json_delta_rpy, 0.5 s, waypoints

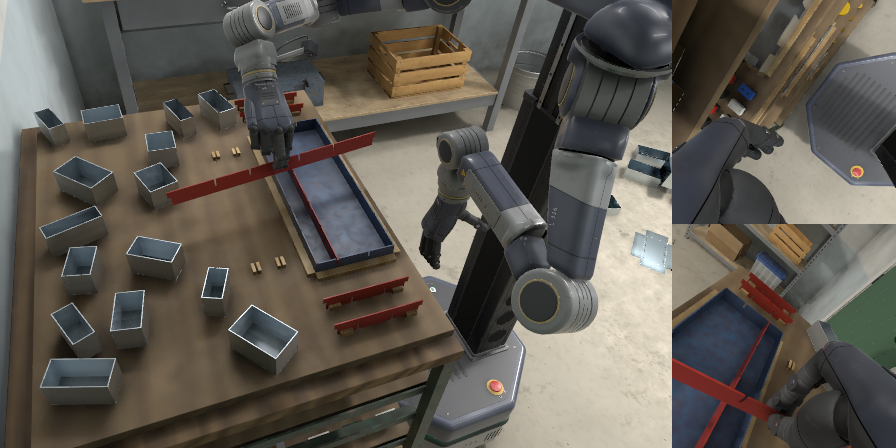R 471 -56 990, 3 14 -99, 1 99 14, 0, tips 14 38 124, 23 49 125, 6 52 125, -10 42 56, -22 42 51. L 140 89 820, -60 23 -76, -75 15 64, 96, tips 15 12 123, 21 -106 124, 4 -106 125, -13 -107 122, -28 -104 102. Base. Camera 684 667 1576, -30 -65 -70, -93 36 6

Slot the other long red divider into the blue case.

{"right": {"position": {"x": -33.6, "y": 1.3, "z": -3.8}, "rotation": {"roll": -0.4, "pitch": -0.5, "yaw": 30.2}, "thumb": {"thumb_x": 1.8, "thumb_y": 13.6, "thumb_z": -4.5}, "index": {"index_x": -0.4, "index_y": -2.8, "index_z": -1.6}, "middle": {"middle_x": -0.5, "middle_y": -4.3, "middle_z": -2.1}, "ring": {"ring_x": -0.2, "ring_y": 0.2, "ring_z": -0.2}, "little": {"little_x": 0.4, "little_y": 0.0, "little_z": -0.1}}, "left": {"position": {"x": 0.0, "y": 0.2, "z": -0.2}}}
